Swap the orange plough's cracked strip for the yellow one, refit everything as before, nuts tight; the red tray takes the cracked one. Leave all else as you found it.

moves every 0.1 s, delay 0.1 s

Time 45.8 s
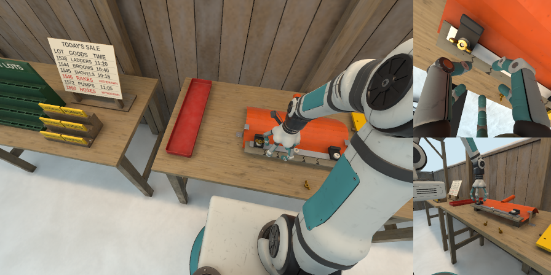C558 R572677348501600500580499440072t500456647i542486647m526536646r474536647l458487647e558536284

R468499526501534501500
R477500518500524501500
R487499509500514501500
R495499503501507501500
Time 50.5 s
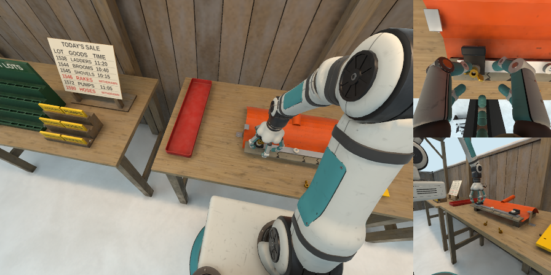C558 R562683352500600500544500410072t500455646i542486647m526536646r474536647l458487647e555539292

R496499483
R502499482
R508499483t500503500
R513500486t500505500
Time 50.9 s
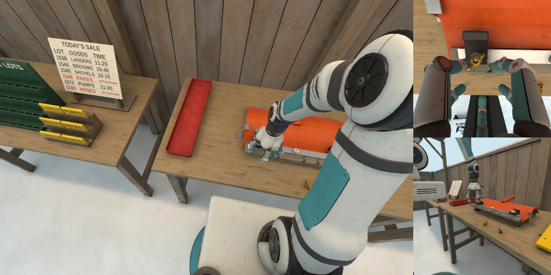C558 R561683346500600501544500410076t500450647i542486647m526536646r474536647l458487647e554537288

R517500491t500507499
R520499498t500508499
R520499507
R515500513t500504499
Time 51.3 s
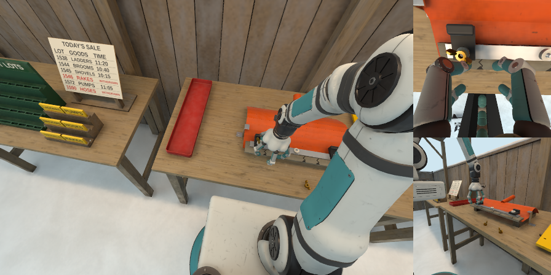C558 R567683345500600500544500410072t500456647i542486647m526536646r474536647l458487647e557536287

R507500517
R499499518t500499500
R491499515t500497501
R486499510t500496501
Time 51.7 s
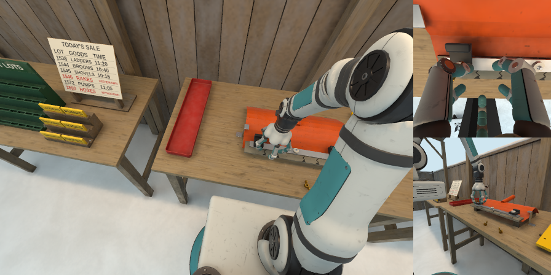C558 R568683352500600500544500410069t500461646i542486647m526536646r474536647l458487647e557539292

R484500503t500494501
R484500497t500494501
R487499490t500494501
R490499486
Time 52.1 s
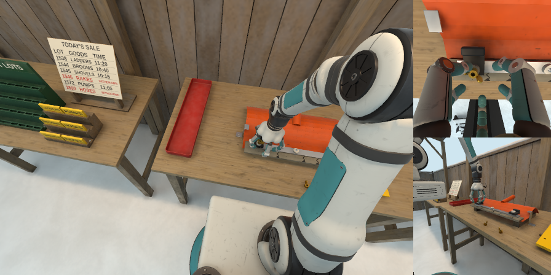C558 R562683353500600500544500410072t500456647i542486647m526536646r474536647l458487647e555539292

R495499483
R500499482t500501500
R506499483t500503499
R512500485t500505499
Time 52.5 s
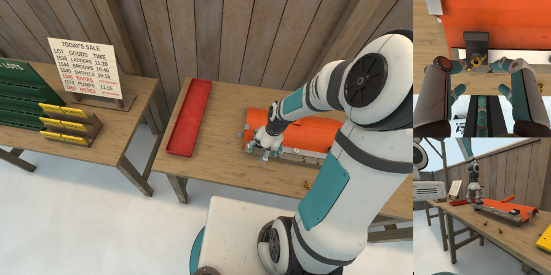C558 R560682347500600500544500410076t500451647i542486647m526536646r474536647l458487647e554537288

R517500490t500506499
R519499496t500508499
R519499505
R516499512t500505499
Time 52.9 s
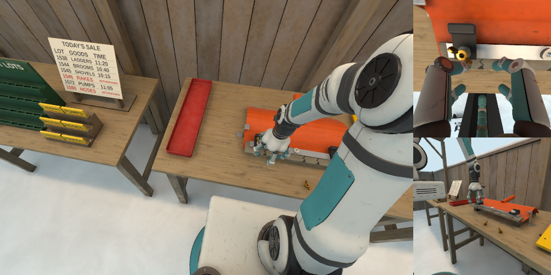C558 R567682344500600500544500410072t500456647i542486647m526536646r474536647l458487647e556536287

R510499517
R502499519t500499500
R494500516t500497501
R488500512t500495501
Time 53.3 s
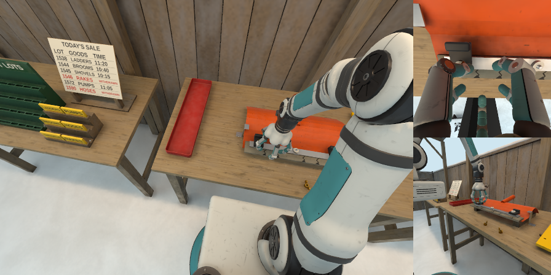C558 R569682351500600500544500410069t500461645i542486647m526536646r474536647l458487647e557538290

R485500505t500494501
R484499498t500494501
R487499493t500495501
R491499491t500496501
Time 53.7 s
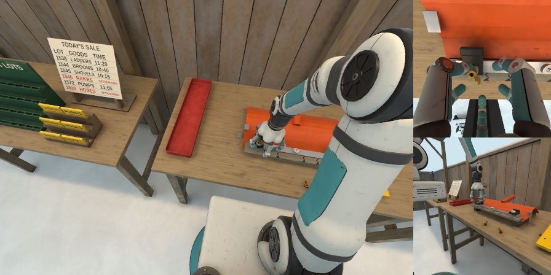C558 R562682353500600500544500410072t500457646i542486647m526536646r474536647l458487647e555539292

hold
hold
R500499498t500501500
Rt500502500
Rt500501500i498501500m499499500r501499500l502500500
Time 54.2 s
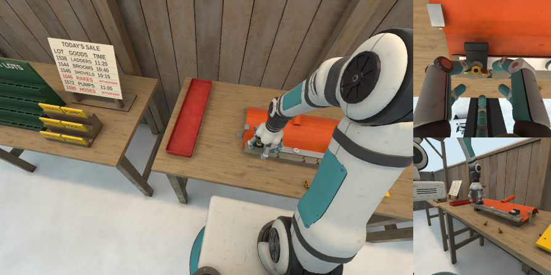C558 R561682351500600500544500410074t500453647i542486647m526536646r474536647l458487647e554538290

R500500501i495502500m497496500r503496500l505502500
R499500504i492503500m495493500r505493500l508503500
R498500506i490503500m494491500r506491500l510503500
R499499506i489503500m493490500r507490500l511503500
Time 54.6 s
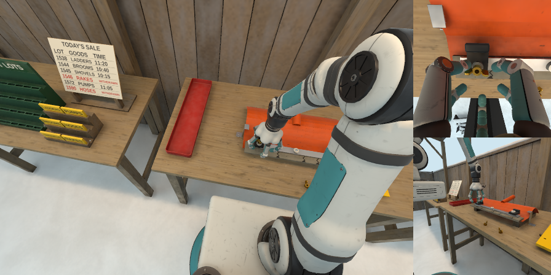C558 R560683352500600500544500410069t500454647i538488647m523533646r477533647l462488647e554538291

R499500505t500502500i494502500m497495500r503495500l505502500
R499500505t500508498i495502498m497496498r503496498l505502498
R499500504t500502500i499501500m499499500r501499500l501500500
R500501503t500504500i496501500m498497500r502497500l504501500
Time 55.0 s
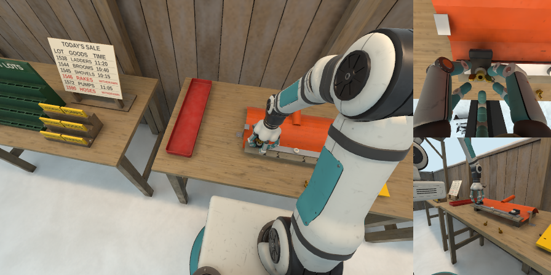C558 R559683356500600500544500410052t500458646i528491646m517524646r483524646l471491646e554540294

R500501502t500505501
R500500502t500505500i496501500m498497500r502497500l504501500
Rt500506500i495501500m497496500r503496500l505501500
Rt500506500i495502500l504501500
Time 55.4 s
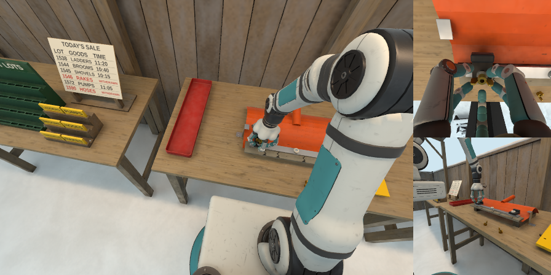C558 R559683357500600500544500410046t500462647i526492647m516522646r484522646l474492646e554540295

Rt500506500i495502500m497497500r503496500l504502500
Rt500506500i495502500m497496500r503496500l505502500
Rt500506500i495502500r503496500
Rt500506500i495502500m497496500r503496500l505501500
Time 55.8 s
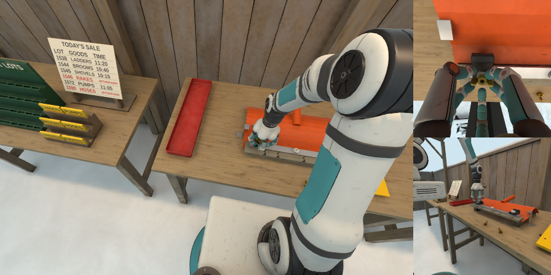C558 R559683357500600500544500410033t500470647i520494647m513518647r487517647l480493647e554540295

Rt500506500i500500499m497496500r503496500l505502500
Rt500506500m497496500r503496500l505502500
Rt500506500m497496500r503496500l505502500
Rt500506500m497496500r503496500l505502500
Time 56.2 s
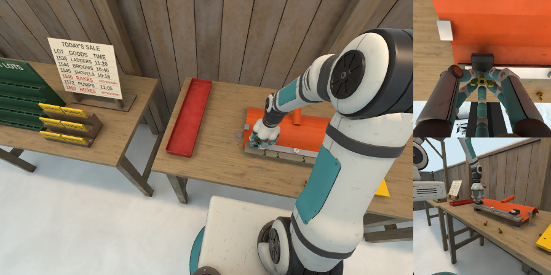C558 R559683357500600500544500410021t500477647i520494647m510513647r491513647l485495647e554540295

Rt500506500m497496500r503496500l505502500
Rt500501500m497495500r503496500l506502500
Rt500500499m497495499r503495499l502500499
R501500499m499499499r504494500
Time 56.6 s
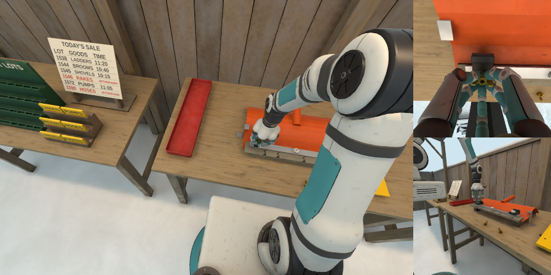C558 R559683357500600500544500410014t500480648i520494646m507511648r493510647l488496648e554540295

Rr505493501
Rt500506498i495501498m495493496r505493497l509503496
Rt500511496i489503495m491487492r508489490l515506492
R501499499500497500500t500512494i487504493m489485490r509488486l517506490
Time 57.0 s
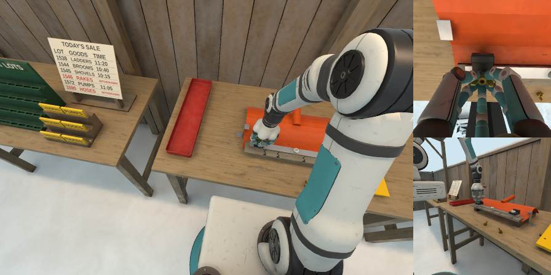C558 R559683357500600500544500410012t500480647i520494646m507510647r495507651l488496647e554540295

R502499499500479500500t500512494i487504493r509487487l517506490
R503499499500459500500i487504493m489485489l518506489
R503499499500450500500i487503493r510487489
R503499500500449500500t500513493i485503492m488483487r511485488l520507487
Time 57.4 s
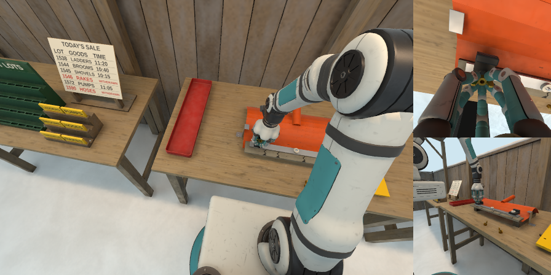C558 R560684357500600500570500428010t500481647i518495645m507509647r495507647l489496647e554540295

R503498500500449500500
R502498501500449500500i484503491r511485487
R502498501500449500500
R501498501500448500500
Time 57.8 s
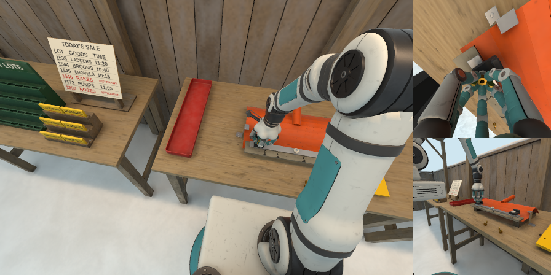C558 R560684358500600499600500498010t500482647i518495645m507509647r495507647l490497647e554541295

R501498501500448501500
R500498501500449501500
R499498501500449500500
R499498501500449500500m487483486l521506486
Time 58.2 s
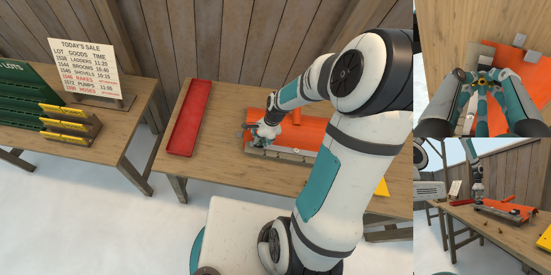C558 R561683359500600499573500569010t500482647i518495645m507509647r495507647l490497647e554541296

R499498500500449500500
R498498500500449501500
R498498499500448501500
R498498499500448500500i485502492m488482486
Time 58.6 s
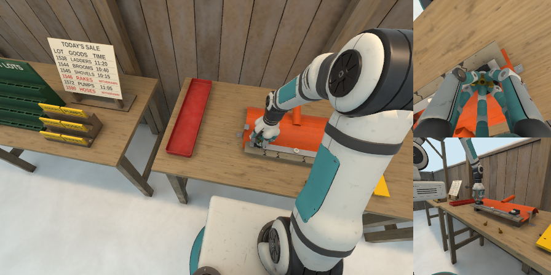C558 R560683360500600500503500600010t500482647i518495645m506509647r495507647l490497647e554541296

R498498498500449500500
R498498498500449500500
R498497497500454500500
R499494497499473500500
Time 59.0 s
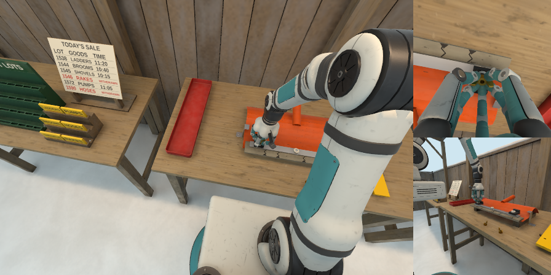C558 R559683360500600500426500567010t500482647i518495645m507509647r495507646l490497647e554541296

R500491498499491500500
R501490500
R501492499m486483486l521507486
R501495499
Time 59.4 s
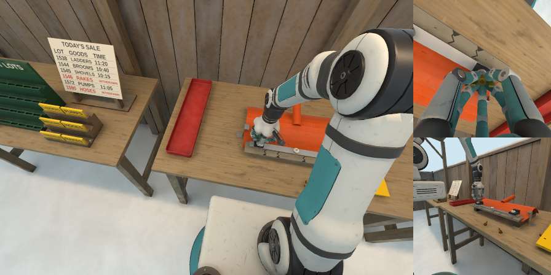C558 R559680360500600500416501554010t500481647i518495645m507508647r495507646l490497647e553540294

hold
hold
R500499497
R498499490500499500500
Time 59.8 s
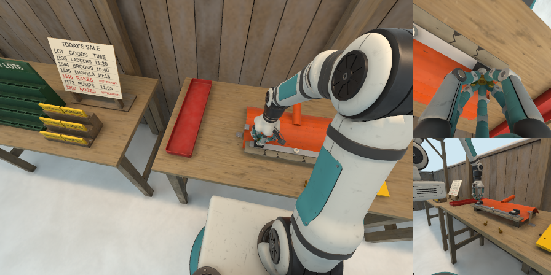C558 R559679360500600499416501555010t500481647i518495645m507509647r495507646l490497647e553539293

R496500481501497500500
R493504468501494500500
R490510456500492500500
R488519452500492501500i485501493m485483486
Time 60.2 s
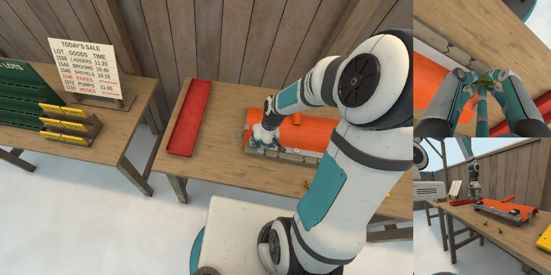C558 R556681349501600500413500549010t500481647i518495645m507509647r495507646l490497647e552537289

R489527454500493501500
R491533462499494500500
R493536470499495500500
R496535481500497500500
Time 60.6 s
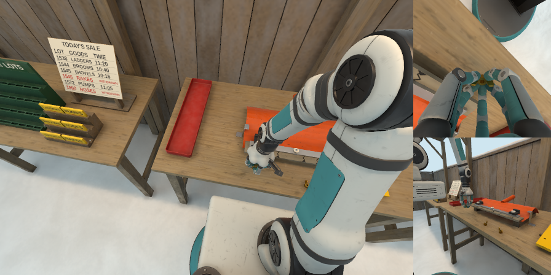C558 R551694332500600500408501540010t500481647i518494646m507509647r495507646l490497647e551537289

R499531491500498500500
R500521497t500512494i485502492
R501511499t500509495i488502494m488487489r508488491l517505489
R501504499t500503498i496501498m496495497r503496497l506502497
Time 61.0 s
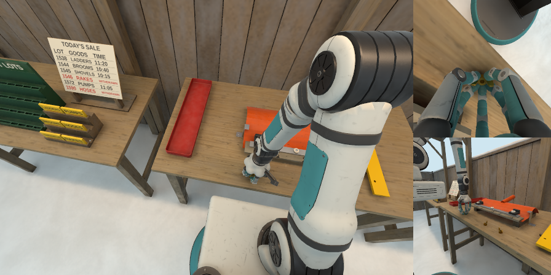C558 R550706328500600499407501537010t500481647i518494646m507509647r495507646l490497647e550544301

Rt500500499i501500500m500501500r500501500l499500500
Rt500500499
Rt500499500m500501500r500501500l499500500
Ri501500500m501501500r500501500l499500500
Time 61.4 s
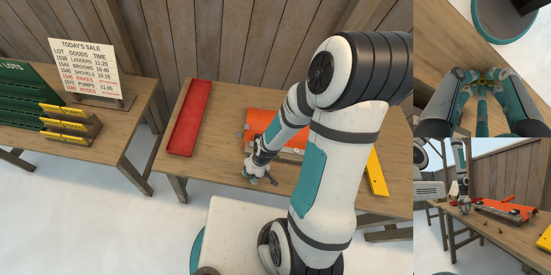C558 R550706328500600500407501537013t500479647i520494646m508509647r494508647l489496647e550545303

Rt500498500i502499500m502503500r498502500l497499500
Rt500494500i507497500m505508500r495506500l491497500
Rt500489499i510496500m510515499r491512500l483495499
Rt500487499i509497500m511517499r489514500l480494499
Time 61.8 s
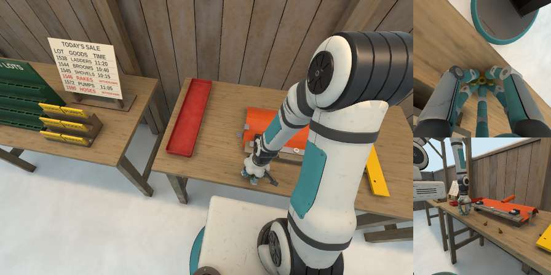C558 R550706328500600500407501537020t500476647i524492646m510513646r492511646l485495647e550545303

Rt500489499r491512500
Rt500498500i502500500m503504500r493510500l495498500
Rt500504501m499499501r495507500l502500501
Rt500506501m498497501l504501501
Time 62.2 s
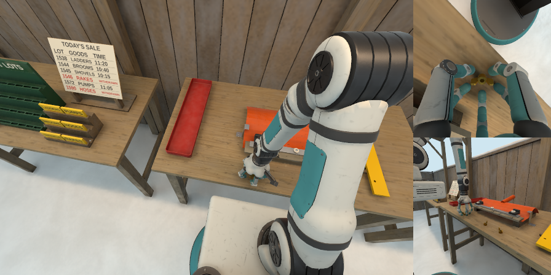C558 R550706328500600499407501537049t500465646i531490646m519526646r483524646l469490646e550545303

Rt500505501r500499501
Rt500503500i499500500m499498500r502497501l502501500
Ri498500500m499498500
Rm499499500r501499500
Rt500501500i499500500r501498500l501501500
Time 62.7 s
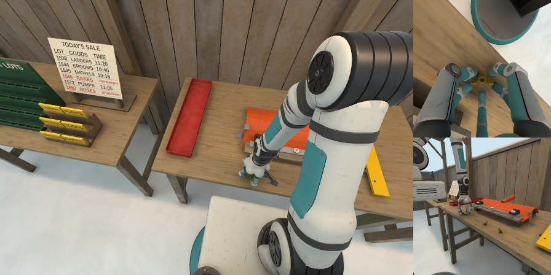C558 R550706328500600500407500537043t500471647i530490646m517523647r482525647l473491647e550545303

Ri498501500r501498500l499500500
R501500498r502498500l499500500
hold
Rt500499500
R501499499r501499500
R501495499l501500500
R501487499
